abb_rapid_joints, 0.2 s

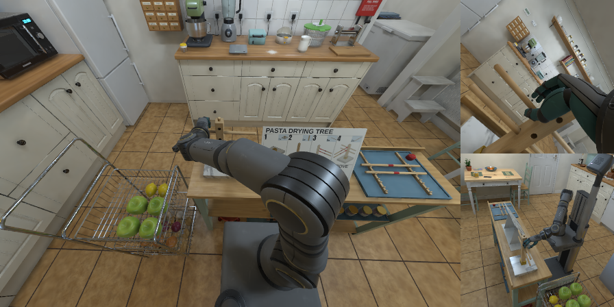R joints -59 11 -10 111 -84 48 106, 480 271 250, 50 -12 -86, 87 1 50, 24, tips 13 21 105, 18 58 106, 4 58 106. Torso joints 481. Base. Camera 15 162 687, 62 2 -78, 3 -100 0
MoveAbsJ [-59.1,10.5,-10.2,110.9,-84.3,47.9,105.8], vmax, fine, tool0;
g_MoveTo 24.4;
Set_thumb [12.9,21.0,104.7];
Set_index [17.8,58.0,105.7];
Set_middle [3.6,57.9,105.6];
Set_torso [481.1];
Set_base [0.0,0.0,0.0];

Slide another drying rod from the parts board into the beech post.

MoveAbsJ [-56.7,7.5,-9.5,103.0,-69.0,48.2,87.1], vmax, fine, tool0;
g_MoveTo 27.6;
Set_thumb [13.0,19.5,104.7];
Set_index [17.8,59.5,105.9];
Set_middle [3.6,59.9,105.6];
Set_base [0.0,0.1,0.0];
